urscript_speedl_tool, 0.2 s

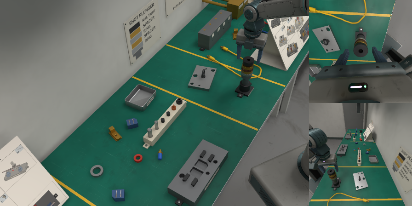R 317 931 1135, 0 100 0, 89 0 -46, 72. Base. Camera 1117, -6 72 70, 100 8 0

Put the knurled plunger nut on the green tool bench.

speedl(in_tool([0.001, 0.001, 0.029, 0.00, 0.00, 0.08]), a=5)
rq_move(180)
set_base([0.000, 0.000, 0.00])
